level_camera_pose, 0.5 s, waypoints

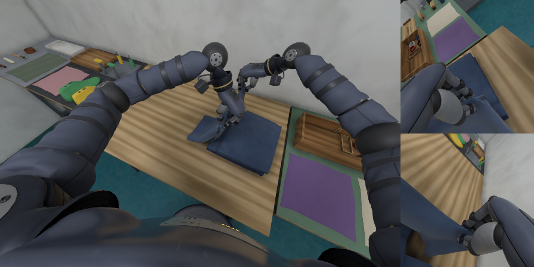R 185 405 509, -5 98 17, -86 -13 49, 2, tips 18 35 124, 22 53 126, 2 51 127, -13 47 122, -28 49 109. L 89 405 312, -16 99 -3, -87 -13 48, 2, tips 13 -31 124, 21 -47 125, 4 -48 126, -13 -48 122, -28 -49 110. Base. Head 12 56. Camera 599, 0 83 56, 100 0 0
R546601377495598517414487549002t500500500i500500500m500500500r500500500l500500500 L522601328484599497413487548002t500500500i500500500m500500500r500500500l500500500 B500500500 E500500

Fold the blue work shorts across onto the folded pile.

R556606372491598519414482548000t502540480i496474487m503485491l500501500 L532606323480598499414483548000t507463482i498521489m501512493r500502500
